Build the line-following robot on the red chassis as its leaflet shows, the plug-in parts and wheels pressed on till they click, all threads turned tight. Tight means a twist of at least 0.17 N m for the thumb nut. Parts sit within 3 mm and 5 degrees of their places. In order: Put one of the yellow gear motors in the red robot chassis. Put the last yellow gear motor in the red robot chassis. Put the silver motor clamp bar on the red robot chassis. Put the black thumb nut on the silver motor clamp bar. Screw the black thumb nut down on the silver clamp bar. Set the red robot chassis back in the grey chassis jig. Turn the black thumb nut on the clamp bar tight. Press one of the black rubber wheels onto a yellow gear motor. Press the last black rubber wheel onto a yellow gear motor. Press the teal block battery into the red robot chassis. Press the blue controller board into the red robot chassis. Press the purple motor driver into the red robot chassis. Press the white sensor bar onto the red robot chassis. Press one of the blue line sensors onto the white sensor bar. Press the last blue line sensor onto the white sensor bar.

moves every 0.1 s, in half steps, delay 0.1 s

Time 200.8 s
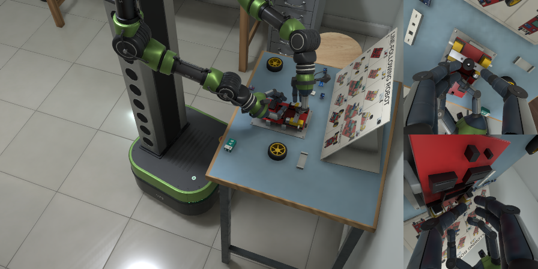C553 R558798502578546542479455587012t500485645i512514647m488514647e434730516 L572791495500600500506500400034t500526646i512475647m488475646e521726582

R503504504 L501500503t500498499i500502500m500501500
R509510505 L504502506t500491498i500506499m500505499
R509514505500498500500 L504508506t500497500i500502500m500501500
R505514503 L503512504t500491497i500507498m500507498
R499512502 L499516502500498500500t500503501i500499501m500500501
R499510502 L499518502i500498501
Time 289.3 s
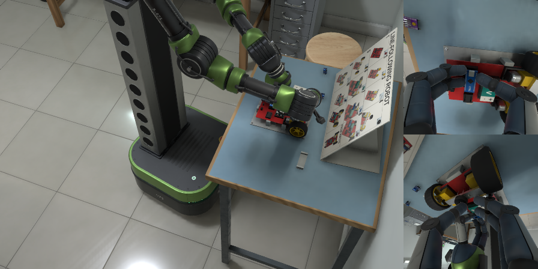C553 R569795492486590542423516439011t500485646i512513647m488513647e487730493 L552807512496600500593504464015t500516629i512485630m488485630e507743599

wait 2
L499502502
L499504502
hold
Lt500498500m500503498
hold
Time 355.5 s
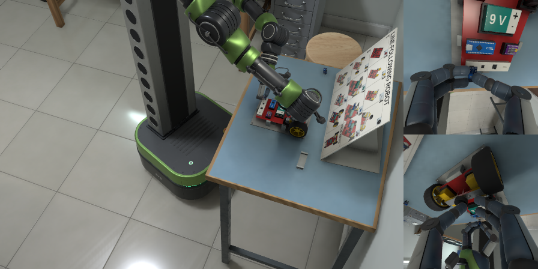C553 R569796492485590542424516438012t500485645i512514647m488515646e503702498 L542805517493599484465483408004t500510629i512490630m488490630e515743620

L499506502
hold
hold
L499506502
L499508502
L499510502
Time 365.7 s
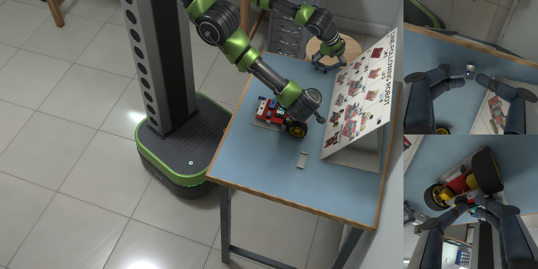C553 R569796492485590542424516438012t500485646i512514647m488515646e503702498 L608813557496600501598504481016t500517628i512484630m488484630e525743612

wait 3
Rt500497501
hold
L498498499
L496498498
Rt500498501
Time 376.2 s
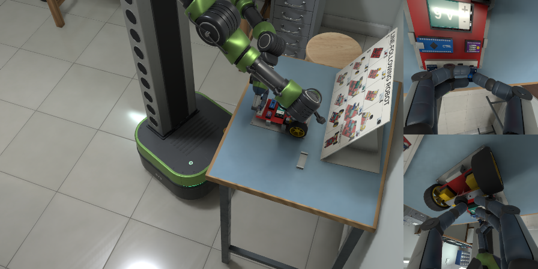C553 R569796492485590542424516438013t500485645i512514647m488515646e503703498 L537803502492598480463479409004t500511629i512490631m488490630e519743610

Rt500500501 L495502497514498489500
L495502497517498489500
L496500498514498491500
L498502499
hold
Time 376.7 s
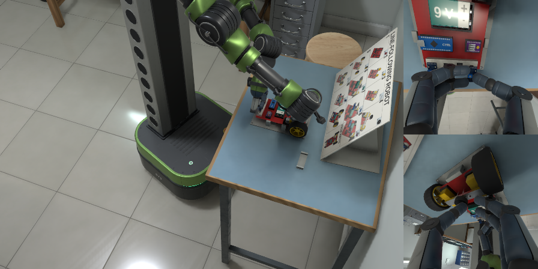C553 R569796492485590542424517438012t500485646i512514647m488515646e503702498 L536804502498599489464490407004t500511629i512490631m488490630e519742607

hold
hold
L498500499503500499500
L498500499504500500500
L498502499
L500506500
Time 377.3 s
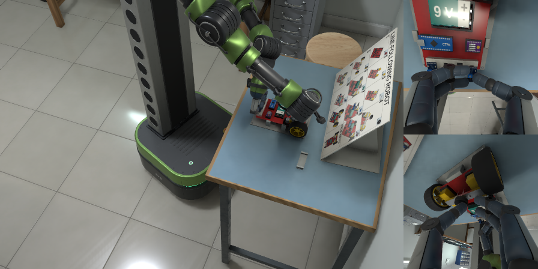C553 R569796492485590542424516438012t500485646i512514647m488515646e503702498 L536804502499600492464492407004t500511629i512490631m488490630e519742606

L500508500
L500508500
L500508500
hold
Lt500493496
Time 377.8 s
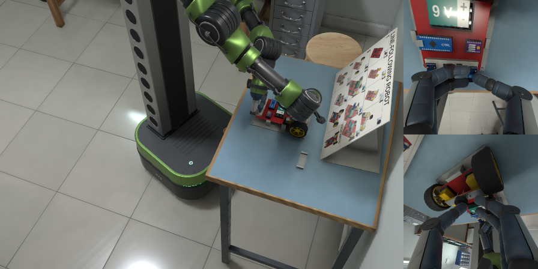C553 R569796492485590542424516438012t500485646i512514647m488515646e503702498 L536805502499600492464492407004t500511628i512490630m488490630e520742605

hold
L499504502
hold
hold
L499506502
L499508502
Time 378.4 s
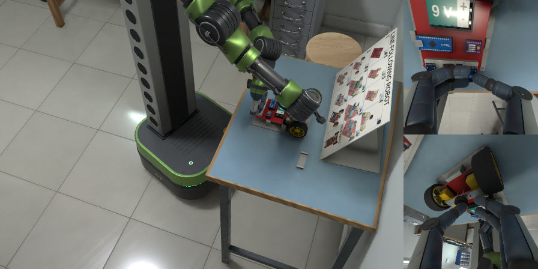C553 R569796492485590542424516438012t500485646i512514647m488515646e503702498 L536805502498600492464492407004t500511629i512490630m488490630e520742605

L499510502
L499512502
L499512502
L499512502
hold
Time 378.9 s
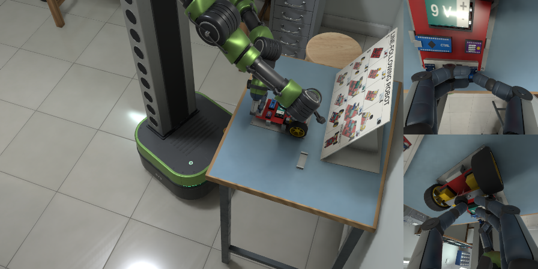C553 R569796492485590542424516438012t500485646i512514647m488515646e503702498 L536806502499600492464492407004t500512629i512491630m488491629e520742605

Rt500499500
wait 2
L499508502496500503500t500492495i500505498m500504500
L500508504492500503500
Rt500500501 L500508504487500503500
L500508504486500502500
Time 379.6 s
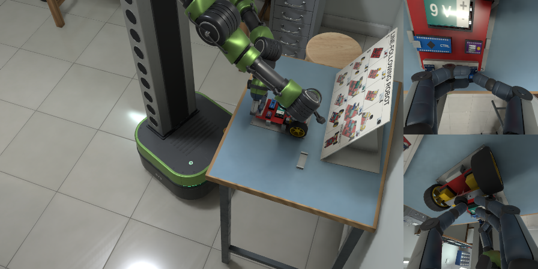C553 R569796492485590542423516438013t500484645i512514647m488515646e503703498 L536806502497599490464490407004t500512629i512491630m488491629e520742606

L501508503485500503500
L501506503487500503500
L499506502492500503500
hold
hold
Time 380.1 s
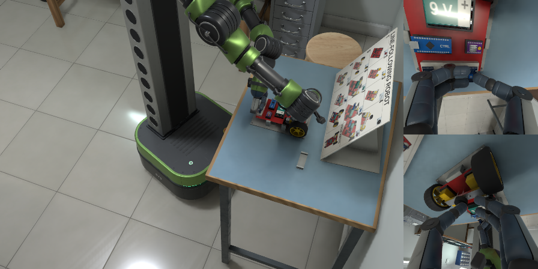C553 R569796492485590542423516438012t500485646i512514647m488515646e503702498 L536807502496598481464481409004t500512629i512491630m488491630e519743610

hold
L499504502
hold
L499502502
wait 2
Lt500493496i500504498m500503499
Lt500498499i500501500m500501500
Lt500501500i500499500m500499500
Lt500502500i500498500m500498500
Rt500501500 Lt500504500i500496500m500496500
Lt500505500i500494500m500495500
Lt500507500i500488501m500492500
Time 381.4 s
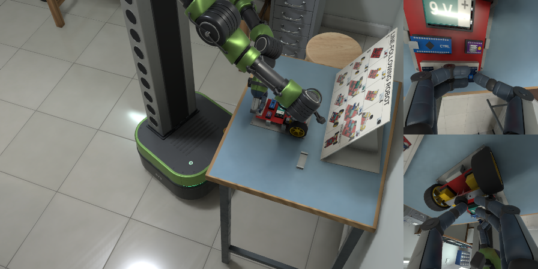C553 R569796492485590542424516438012t500485645i512514647m488515646e503702498 L536807502495598481464480409007t500514629i512490629m488489630e518743610

L499500502i500487502m500493501
Lt500504501i500488502
Li500490502
hold
Li500494503m500499500
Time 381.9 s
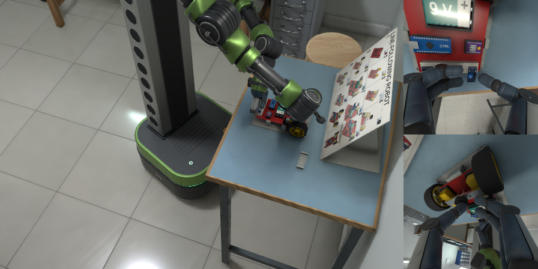C553 R569796492485590542424516438012t500485645i512514647m488515646e503702498 L536806502496598481464480409024t500521629i512479629m488481631e518743610

hold
hold
R496490503t500490501i500508500m500508500 L501484503t500509500i500485503m500491500
R495470504t500479500i500517500m500517500 L501466503t500517507i500473509m500483507
R492448503t500469499i500522500m500522500 L502448505t500519513i500468514m500482513
R483426498t500477499 L503430511i500485512
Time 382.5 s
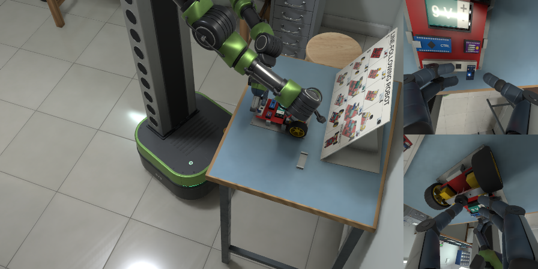C553 R569794492485590542424516438036t500472646i512525647m488525647e499708500 L537803502495598481464480409051t500532634i512461636m488469635e518743611

R469420486t500492500 L510418523t500508508i500499507m500492508
R448422471t500502500 L524412541i500508502m500496503
R427432454t500505500i500502500 L536414561i500507501
R409446440 L546426577
R400458433 L550438586
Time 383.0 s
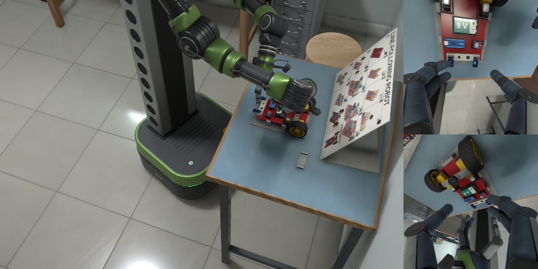C553 R560779486485590541423516438060t500460645i512537647m488537646e487721504 L541787509495598480464480409070t500544644i512456645m488458645e517743615

R395468433 L553454590i500501500
R402476436 L549466584
R420484450 L541478568
R442490464 L529488549
R467494481 L517494529
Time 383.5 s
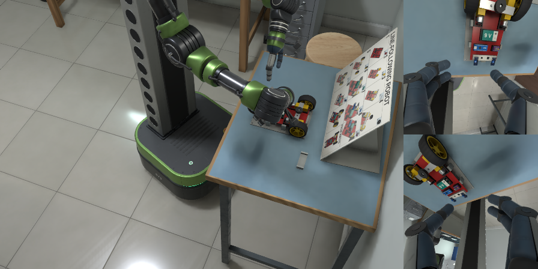C553 R541773473485590541423516438060t500461645i512538647m488537646e476726502 L551778526495598480464479409070t500544645i512457645m488458645e513743624

hold
hold
hold
hold
hold
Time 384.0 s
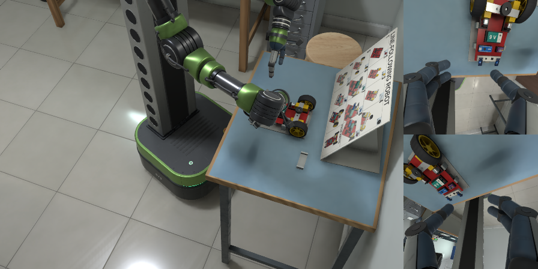C553 R538773471485590541424516438060t500461645i512538647m488537646e475726501 L552778528495598480464480409070t500544645i512457645m488458645e512743625

hold
hold
hold
hold
hold
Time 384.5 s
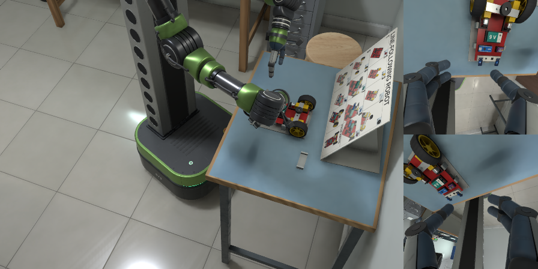C553 R538773471485590541424516438060t500461645i512538647m488537646e475726501 L552778528495598480464480409070t500544645i512457645m488458645e512743625

done
